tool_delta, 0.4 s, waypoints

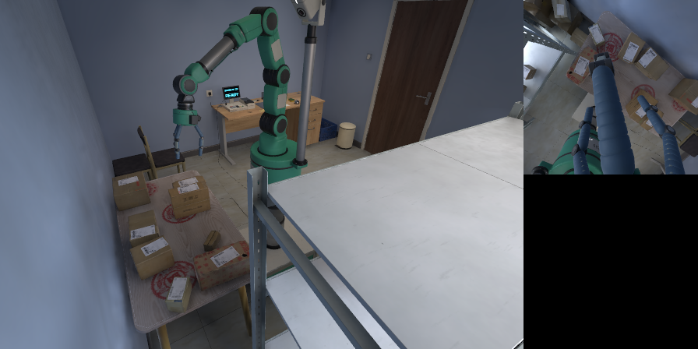R -342 554 1046, -8 96 -27, -94 -17 -30, 118. Camera 1190, 0 53 85, 100 0 0

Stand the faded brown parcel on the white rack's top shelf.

R525512599500513553500
